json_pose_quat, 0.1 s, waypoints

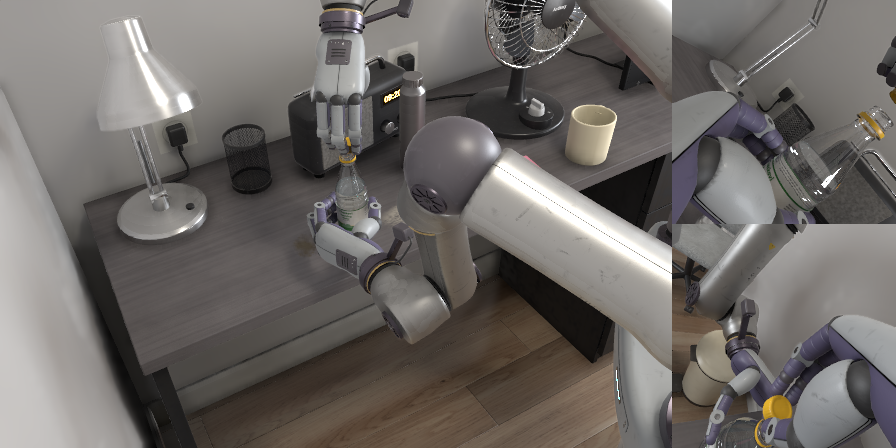R 549 -106 229, -1 -1 -100, -17 99 -1, 20, tips 16 32 137, 24 69 137, 6 70 138, -13 64 134. L 563 -113 97, 18 -98 -6, -98 -18 0, 45, tips 17 -16 137, 25 -77 138, 6 -78 138, -14 -77 134. Camera 273 655 745, 29 -71 -64, -94 -33 -7
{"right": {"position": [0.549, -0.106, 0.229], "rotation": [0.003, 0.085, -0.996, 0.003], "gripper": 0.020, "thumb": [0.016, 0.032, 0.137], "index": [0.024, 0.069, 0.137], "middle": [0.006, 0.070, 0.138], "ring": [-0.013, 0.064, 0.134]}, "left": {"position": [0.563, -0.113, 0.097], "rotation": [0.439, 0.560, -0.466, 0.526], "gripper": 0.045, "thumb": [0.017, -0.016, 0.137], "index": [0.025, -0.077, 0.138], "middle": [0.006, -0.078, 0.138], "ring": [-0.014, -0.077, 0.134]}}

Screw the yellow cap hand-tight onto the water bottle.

{"right": {"position": [0.548, -0.106, 0.229], "gripper": 0.006, "thumb": [0.017, 0.046, 0.133], "index": [0.024, 0.062, 0.135], "middle": [0.005, 0.061, 0.135]}, "left": {"rotation": [0.440, 0.561, -0.466, 0.525], "gripper": 0.030, "thumb": [0.019, -0.037, 0.133], "index": [0.024, -0.067, 0.135], "middle": [0.005, -0.072, 0.136], "ring": [-0.014, -0.074, 0.133]}}
